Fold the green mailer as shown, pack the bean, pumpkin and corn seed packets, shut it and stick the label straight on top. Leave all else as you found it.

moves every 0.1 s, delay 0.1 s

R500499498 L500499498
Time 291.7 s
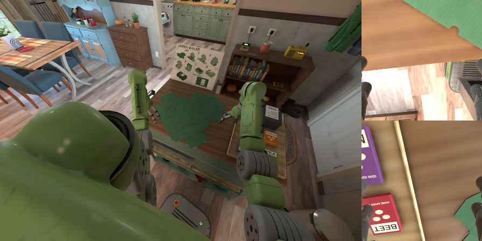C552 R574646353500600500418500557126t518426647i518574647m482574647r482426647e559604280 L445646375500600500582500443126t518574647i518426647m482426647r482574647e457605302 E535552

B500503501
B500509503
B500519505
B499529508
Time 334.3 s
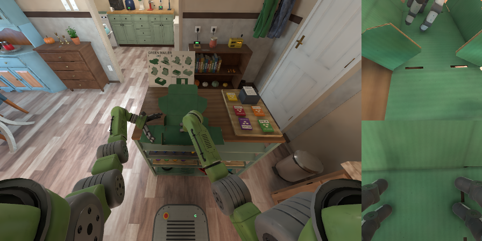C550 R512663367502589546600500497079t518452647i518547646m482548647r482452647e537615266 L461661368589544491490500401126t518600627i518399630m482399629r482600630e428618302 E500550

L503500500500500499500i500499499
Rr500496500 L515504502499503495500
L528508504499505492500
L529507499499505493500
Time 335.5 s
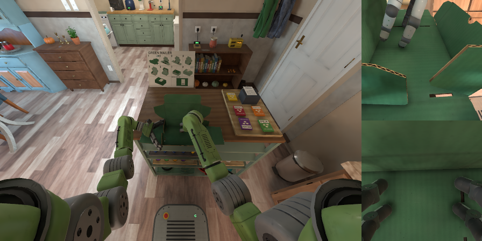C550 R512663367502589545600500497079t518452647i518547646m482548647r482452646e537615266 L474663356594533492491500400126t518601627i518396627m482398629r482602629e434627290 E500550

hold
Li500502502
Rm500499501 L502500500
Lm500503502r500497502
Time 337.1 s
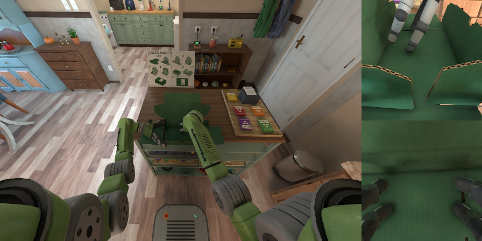C550 R512663367501589546600500497079t518452647i518547646m482549646r482451647e537615266 L475662358595531497497499400126t518596631i518402632m482410636r482584640e435630287 E500550

L502499504
Rm500497501
Lt500499501i500504503m500503502r500492504
Lt500498501i500505504m500504503r500490504
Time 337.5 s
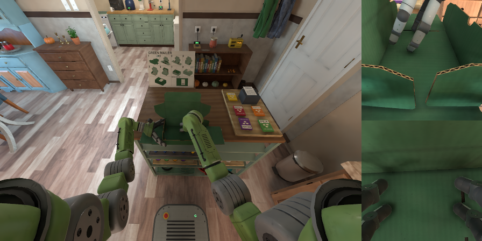C550 R512663367502589546600500496079t518452647i518547646m482549646r482451646e537615266 L475662359595531497497499400126t518596631i518403632m482412637r482585640e435629288 E500550

R501500500500500500500 L501500500500500500500t500497502i500507505m500506503r500489505
Lt500497501i500508505m500507503r500488505
Rm500497501 Lt500497502i500508506m500508504r500487506
Rm500499500r500501500 Lt500497502i500507505m500508504r500486506
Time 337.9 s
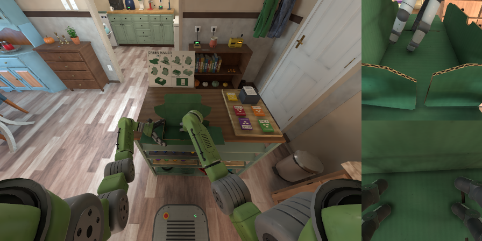C550 R512663367502589545600500496079t518452647i518547646m482547647r482450647e537615266 L475662359595531497497499400126t518593633i518407636m482414639r482583640e435629287 E500550

Lt500497502i500508505m500509505r500485506
Lt500497502i500509505m500511505r500484506
Rr500501500 Lt500497501i500510505m500512505r500483506
Rm500499500r500501500 Lt500497502i500511506m500513506r500482507
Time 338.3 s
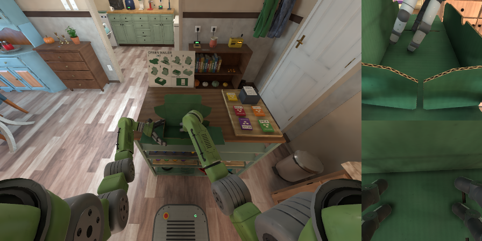C550 R512663366502589546600500496079t518452647i518547646m482547647r482451647e537615265 L475662358595530497497499400126t518589635i518410638m482416640r482580642e435629287 E500550

R501502498m500499500 Lt500497502i500511506m500514506r500480507
R501506496m500500499r500502500 L502499498t500497502i500512506m500515506r500478507
R501509495500499501500 L502498498502501501500t500497502i500513507m500517507r500477507
R501510495 L502498500t500496501i500514507m500518507r500475507
Rm500499501 L502498502t500496502i500515508m500519508r500473508
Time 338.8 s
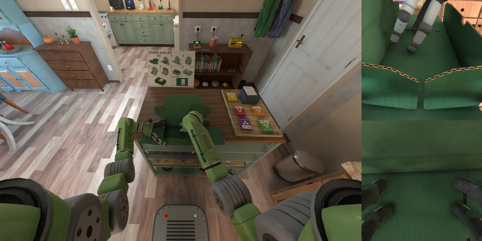C550 R512663366501589546600500496079t518452647i518547646m482549646r482452646e537616265 L475662358595531497497499400126t518585638i518413639m482417640r482581642e435629286 E500550

L502498503t500496501i500517508m500521507r500472508
Rm500498502 Lt500497501i500518508m500522507r500470508
Rm500497502r500500501 L502498501t500496501i500519508m500523507r500468508
Lt500495502i500519508m500523507r500465509
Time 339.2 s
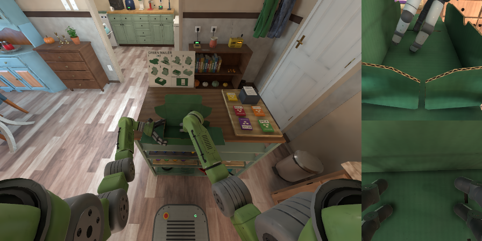C550 R512663366501589546600500497079t518452647i518547646m482550646r482453646e537616265 L476662359595531497497499400126t518582639i518415640m482419641r482582641e435629287 E500550

Lt500494503i500519508m500524508r500463510
Rr500499501 Lt500493503i500520508m500526507r500461509
R502508497t500503500i500496500m500495500r500504500 Li500521509m500527508r500459510
R503498495t500508500i500491500m500491500r500509500 Lt500492503i500522509m500529508r500458509
R503487494499499500500t500511500i500488500m500488500r500512500e501499499 Lt500491504i500524509m500530508r500456509
R503476495t500510500i500488500m500488500r500512500e500501500 Lt500489504i500525509m500532508r500454509e500500501
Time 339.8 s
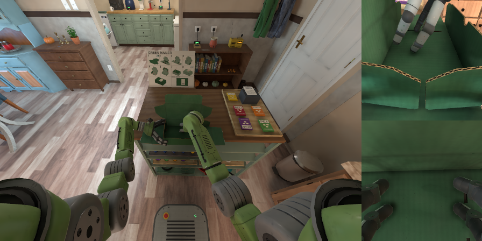C550 R512663365501589546600500497073t518455647i518544646m482547646r482454646e538615264 L476662359595531497497499400126t518581639i518417641m482420641r482582641e435629288 E500550

R502470496t500511500i500490500m500488500r500511500e499501503 L501499499i500526509m500533508r500452509e500499501
R502470495t500504500i500495500m500495500r500505500 L500500503t500488504i500527509m500535508r500451509
R501469495499500500500t500505500i500496500m500495500r500504500 L500500506t500487505i500528510m500537509r500449509
R501469495498500500500t500505499i500493499m500494499r500506499 L500502504t500486505i500529509m500538508r500447508
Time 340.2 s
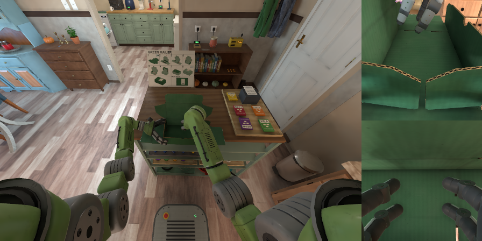C550 R512652364501589546600501498048t518468647i518532647m482533647r482468647e537614264 L476661360595531497497500400126t518581639i518418641m482420641r482582641e435628288 E500550

R500472496t500514496i500481495m500481495r500519495 L501504501t500485505i500530510m500540508r500445508
R500483497499500500500t500503499i500496499m500496499r500504499 Lt500484505i500531510m500541508r500444508
Rt500496501i500505501m500503501r500496501 Lt500482506i500532510m500542508r500443508
R501499500 L501502499i500534510m500544508r500440507
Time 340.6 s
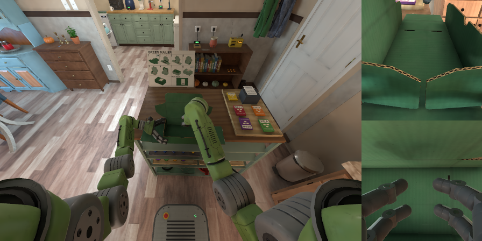C550 R513642362501590544600500498026t518477644i518520644m482521644r482480644e537610265 L476662362595530496496500400126t519581639i518419641m482420641r482582641e435627290 E500550

Rt500496501 Lt500481506i500535510m500546508r500439507
Lt500480506i500536510m500547507
hold
R501500499r500499500
Li500535510
Lr500438506
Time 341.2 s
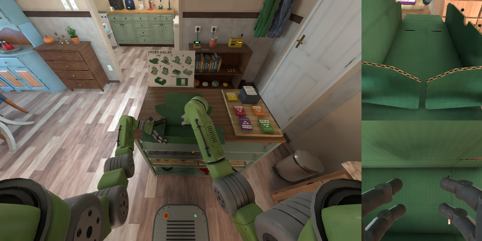C550 R513641362501590544600500498043t518470646i518529646m482529646r482471646e537610266 L476662362595530496496499400126t519581639i518420641m482421641r482582641e435627291 E500550

R501500499
hold
Re501495499 Le500493501
R507502500502496501500
R517506501504490501500e510514490 Lt500479506i500534510r500437506e500495500
R526511501506485502500e513523487 Le501500499
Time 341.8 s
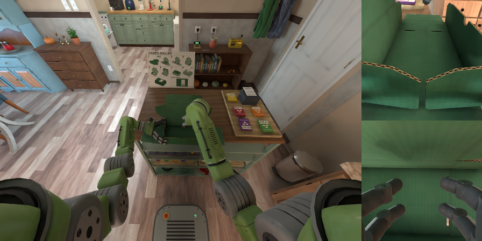C550 R514644362499589545600501501043t518470646i518529646m482529646r482470646e538611265 L476664362595530496496500400126t519581639i518420641m482421641r482581641e435626291 E500550

R528509502507483502500
R527509503508483502500
R526509503508484502500
R527511502508484502500
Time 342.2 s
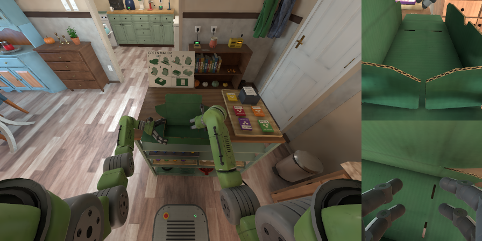C550 R524647364485584552597502525043t518470646i518530646m482529646r482470646e543618259 L476663362595530496496500400126t519580639i518420641m482421641r482581641e434625291 E500550

R527510502508484502500 Li500533510
R527510502507483502500
R527510503507483501500 Lt499486505i500522508m500537508r500446508
R527510504507484501500 Lt499491504i500514507m500529508r500453509
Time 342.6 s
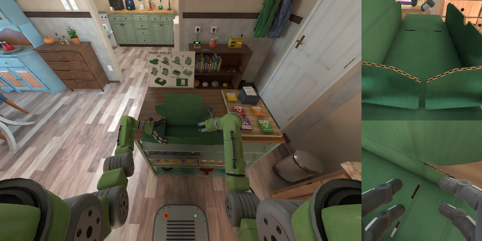C550 R535651365470578555588502547043t518470646i518530646m482529646r482470646e547622256 L476663362595530496496500400126t519580639i518419641m482421641r482581641e434625291 E500550

R526510505508484502500 Lt499494503i500509505m500524507r500458510
R519507516506487502500 Lt500495502i500508505m500521507r500461510
R509504532504491501500 Lt500497502i500507504m500518507r500464510
R493500533502496500500 Lt500485505i500527510m500539509r500444508
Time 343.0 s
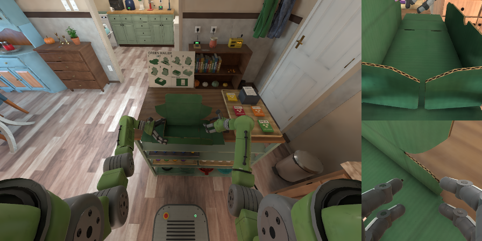C550 R543655370457572554577498563043t518470646i518530646m482529646r482470646e551624261 L476663362595531496496500400126t518581639i518415640m482419641r482581641e434625292 E500550

R477499520 Lt500480506i500536511m500547508r500437506
R475499506 Lt500480506i500537511m500549508r500436505
R485498500501500499500 Li500536511
Lm500549508
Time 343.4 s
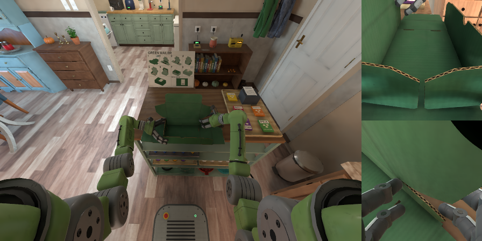C550 R536655377455571554576498565044t518470646i518530646m482529646r482470646e551622268 L476663362595531497497499400126t518579640i518418640m482419641r482580641e434625291 E500550

hold
R501500499
R499501490500499500500 Li500534510
R497503477500497500500
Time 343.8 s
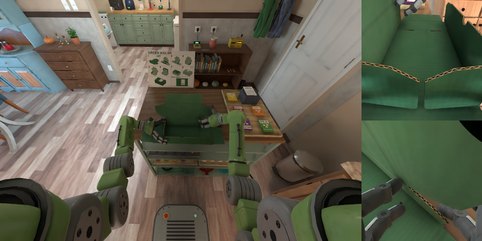C550 R536654377456571554575497566044t518470646i518530646m482529646r482470646e550623268 L476663362595531497497500400126t518579640i518418640m482419641r482580641e434625291 E500550

R493505468500495500500
R487505467500494500500
R480505472499493500500m500499500
R474505477499492500500
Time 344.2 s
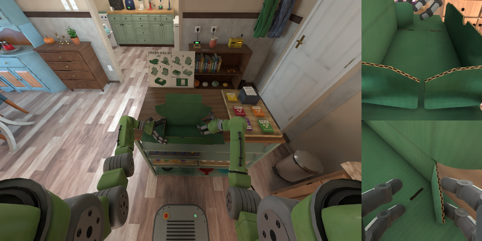C550 R532656365452571552571496570045t518470646i518531647m482531647r482470646e549624259 L476663362595531496496500400126t518579640i518418640m482419641r482580641e434625291 E500550

R469505485499492500500
R466505493500492500500i500492499 Lt500487504i500524509m500540508r500445507
R461507502500491501500i500484500 Lt500490504i500526510m500533509r500458509
R460507511500490501500i500479499r500493500 Lt500493503i500522509m500529508r500462509
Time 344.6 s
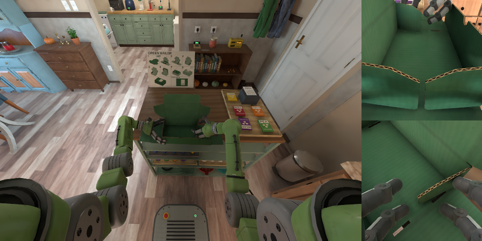C550 R521658361448572546564497577054t518470646i518540646m482530647r482475646e547625256 L474663362595531496496500400126t518580639i518418640m482420641r482580641e433625292 E500550

R472503519500491500500i500488499r500494500 Lt500495502i500519509m500525508r500465509
R482500521500493500500r500498500 Lt500489504i500527510m500533509r500456509
R490500516500496500500i500498500 Lt500481506i500540511m500545508r500444508
R496498508501498500500i500503501r500501500 Lt500481506i500545512m500549509r500443507
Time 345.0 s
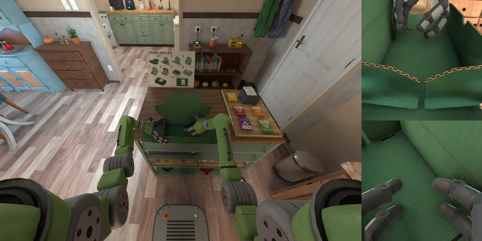C550 R510659367443572540555497583033t518470646i518519644m482530647r482469646e546624264 L475663362595531498498499400126t518579640i518416640m482419641r482580641e435625291 E500550

Ri500508502 Li500545511m500550508r500443506
Ri500512503
Ri500514503
R511499490499503500500i500515503 Lm500550508
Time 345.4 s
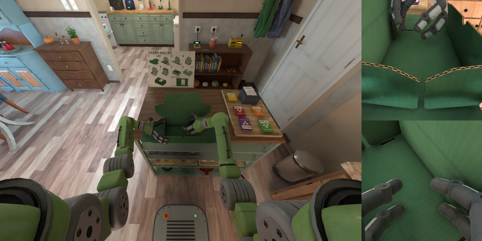C550 R509659368443572540554496584033t518470646i518519645m482530647r482469646e546624266 L476663362595530499499499400126t518579640i518419640m482419641r482580641e435626290 E500550

R527497475499508500500i500516502
R541495472498511501500i500515501 Li500542511
R547490481497512503500 Lt500481505
R543491492493511505500i500504500 Li500539510m500548507
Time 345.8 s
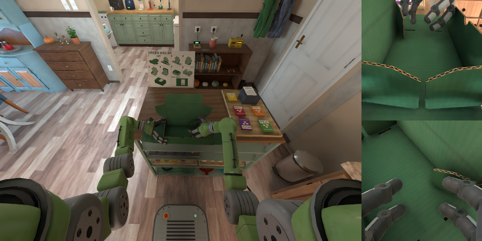C550 R520657361447572545563498578049t518470646i518535647m482530647r482471646e547625257 L476663361595531497497500400126t518581639i518421641m482421642r482581640e434626291 E500550

R532494496489510507500i500499500
R522497498486509509500i500494499 Lt500483505i500533510m500542508r500446508
R516498499486509510500i500493499 Lt500489504i500524509m500532508r500455509
R514498499486508511500e508495515 Lt500493504i500517508m500526508r500461510e500501498
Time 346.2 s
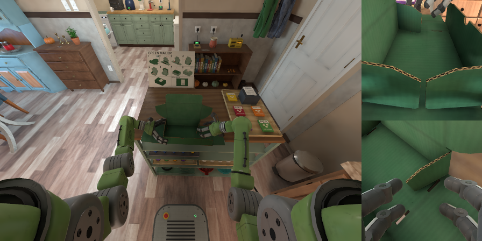C550 R532655359445572542573517567048t518470646i518534647m482530647r482470646e549622258 L476663362595531496496500400126t518581639i518420641m482421642r482582640e434625291 E500550

R513498498485508511500 Lt500495503i500514507m500521507r500465510
R513499498485508510500 Lt500496502i500512506m500518506r500468510
R513499498485508510500 Lt500491503i500520508m500525507r500460510
R513499498486508510500 Lt500480506i500538511m500543508r500442508
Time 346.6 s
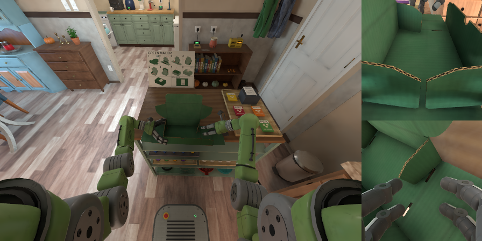C550 R538655358438571534575540552044t518470646i518530646m482530647r482470646e552619264 L476663362595531496496500400126t518582639i518417641m482420642r482583640e434625291 E500550

R513499498486508511500 Lt500479507i500541511m500545508r500439508
R512499498485508511500 Li500540510m500545507r500438507
R512499498485508510500 Lt500479506m500545507
R513499498486508510500 Lr500439507
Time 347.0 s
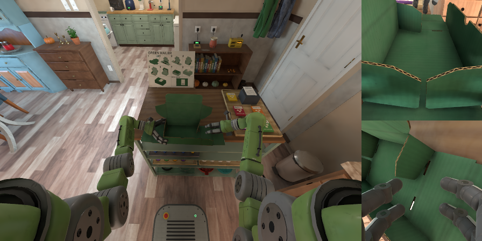C550 R543654358431567527572561533044t518470646i518530646m482530647r482470646e556615269 L476663362595531496496500400126t518581639i518420642m482421642r482582640e434625291 E500550

R513499497486508510500 Li500537509
R512500496485508510500
R511500493485507510500
R508501483485503509500
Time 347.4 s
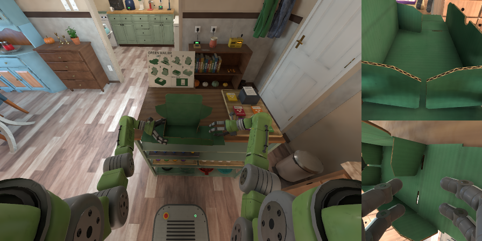C550 R547654356424562521565575511044t518470646i518530646m482530647r482470646e561611273 L476663362595531496496500400126t518581639i518421642m482421642r482582640e434625291 E500550

R503502470485497506500 Lt500478507i500536510r500438507
R492503466488493503500e498499495 Le500500499
R480503470491492501500e491504491 Lt500482506i500529509m500539508r500444508
R474503486 Lt500490504i500517507m500526507r500455510
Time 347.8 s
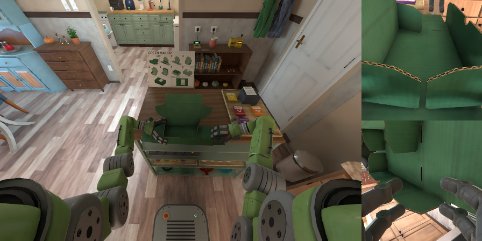C550 R547655345419558508558581498044t518470646i518530646m482530647r482470646e562608273 L476663362595531496496500400126t518581639i518421642m482421642r482582640e434625291 E500550

R474501506499498500500 Lt499497501i500505503m500514505r500467509
R478501521502502501500 Lt499500500i500502502m500510504r500472509
R480502530504505501500 Lm500510504
R478502529506508501500m500490500 Lt500487505i500524509m500529508r500454509
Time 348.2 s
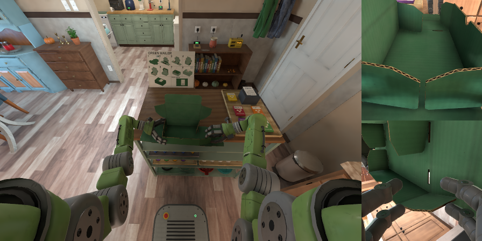C550 R539655349420559506559581498044t518470646i518530646m482538646r482470646e559610273 L475663362595531495495500400126t517583638i518416640m482419641r482582640e434624292 E500550

R473500524508510501500m500491500 Lt501480507i500543512m500547509r500443508
R468498514508510501500m500493499 Lt501481506i500545512m500550508r500442507
R464498506506507500500 Lt501481506m500550508r500442507
R463499498503504500500 Li500540511
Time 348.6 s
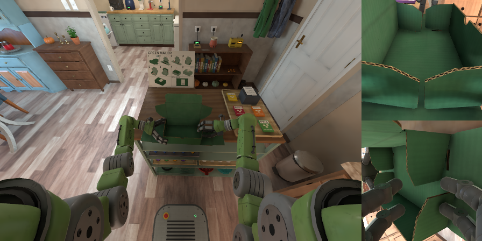C550 R528655357421558520559581498044t518470646i518530646m482531647r482470646e556614271 L475663362595531496496500400126t518580639i518419641m482420641r482580641e434625291 E500550

R462499491m500494500
R468499485m500494500
R478499480
R488499483501500501500m500498500
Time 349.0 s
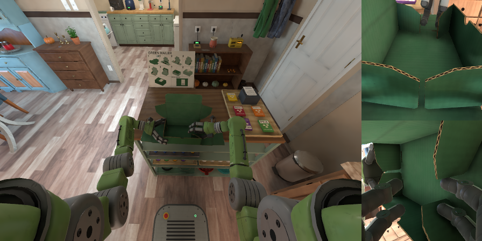C550 R515655354422558523559581498044t518470646i518530646m482527646r482470646e550616264 L476663362595531497496500400126t518580640i518419641m482420641r482581641e434625291 E500550

hold
Rm500501500
hold
R500500499m500502500
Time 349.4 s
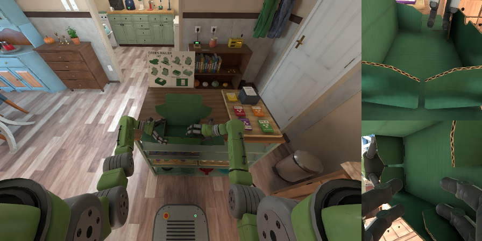C550 R512655351421557524559581498044t518470646i518530646m482527646r482470646e549617260 L476663362595531496496500400126t518580639i518419641m482420641r482581641e434625291 E500550

Ri500501500m500503500 Li500538511r500441507
R510494506501501500500t500494500i500506500m500510500r500494500
R525484518502502500500m500511500
R537474520502503500500m500510500
R541468512m500504500
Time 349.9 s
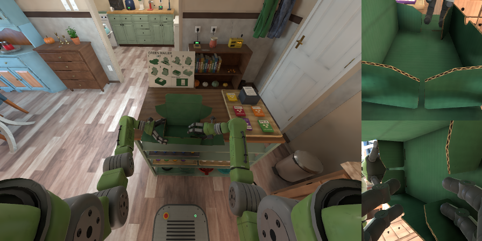C550 R517652354422557525558581498052t518466646i518534646m482534646r482466646e550616263 L476663362595531496496500400126t518580640i518419641m482420641r482580641e435625291 E500550

R544471500500500499500m500499500 Lt500486504i500535511m500545509r500446507
R546487489499499497500 Lt500491503i500525510m500536509r500455509
R548503483498498496500 Lt500495502i500519508m500529509r500461509
R549513481498497495500 Lt500498501i501514507m501525508r501465509
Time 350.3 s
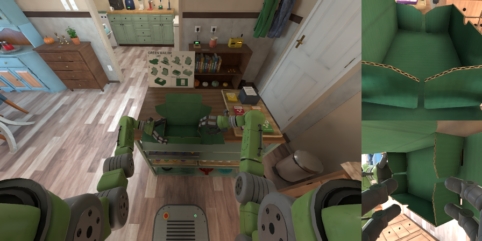C550 R534643355423558526559580498056t518464646i518536646m482537646r482464646e555610266 L476663362595531498497500400126t518580640i518418641m482419641r482580641e434625290 E500550

R549518481498497495500 Lt500499500i501512506m501521507r501469509
R548520481498498495500 Lt500495502i501520508m501530508r501461509
R549521480497498495500 Lt500483505i501538511m501547508r501443507
R549521480497497495500 Lt500481506i501541511m501550508r501440506
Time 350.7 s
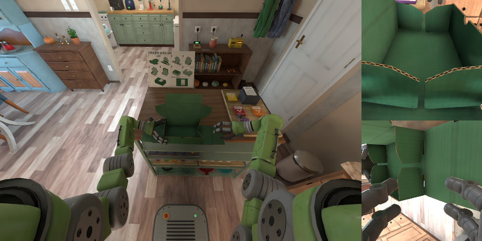C550 R554649348426563522564577498056t518464646i518536646m482536647r482464646e561609267 L476663362595531497497500400126t518581639i518416640m482419641r482581641e434625291 E500550

R548520480497497495500 Li501540511m501550508r501439506
R548520481498497495500 Li501538511m501550508
R537515485498498496500 Li501537510r501440506
R518507492 Li501537510r501440506
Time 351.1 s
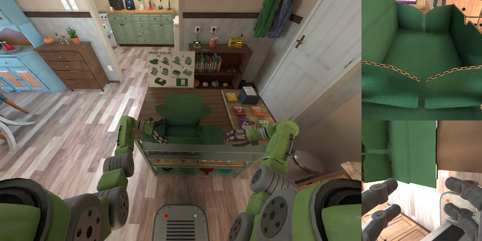C550 R574658340429568518569573498056t518464646i518536646m482536647r482464646e570608270 L476663362595531497497500400126t518580639i518419641m482420641r482581641e434625291 E500550

Li501537510r501440506
Li501537510r501440506
R498499499500500499500 Li501536510r501440506
Li501536510r501439506
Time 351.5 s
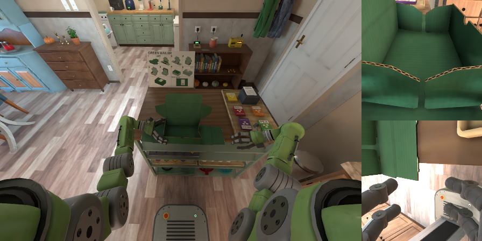C550 R579660338430569516570572498056t518464646i518536646m482536647r482464646e572608271 L476663362595531497497500400126t518580640i518419641m482420641r482581641e434625291 E500550

R499502499 Lt500487504i501525509m501535509r501457509
R499511500 Lt500496502i500507504m500510504r500488505
R498521501 Lt500501500i500499500m500499500r500501500
R498525501 Lt500501499m500499499r500501499
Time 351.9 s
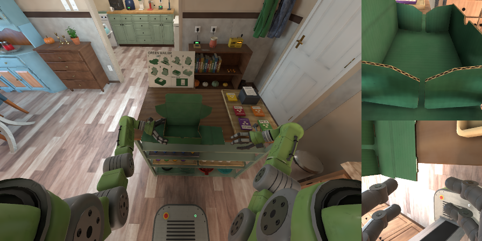C550 R579661338430570516570571498056t518464646i518536646m482536647r482464646e572609271 L476663362595531497497500400126t518580639i518418640m482419641r482581641e434625291 E500550

R498526501 Lt500501499i500501500m500499499r500501499
R498526500 Lt500502498i500501499m500499498r500501499
R498523500 Lt500503498i500500499m500498498r500501499
R499513500 Lm500498499r500501499
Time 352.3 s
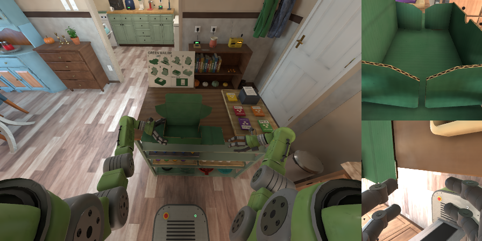C550 R578672339430569516570571498056t518464646i518536646m482536647r482464646e572614271 L476663361595531497497500400126t518583637i518415638m482417639r482585639e434625290 E500550

R499504499 Lt501501502i500506504m500504503r500494504
Lt501487507i500525510m500523509r500474509
Lt500473511i500546512m500546511r500453511
Lt500472509i500547509m500546508r500451509
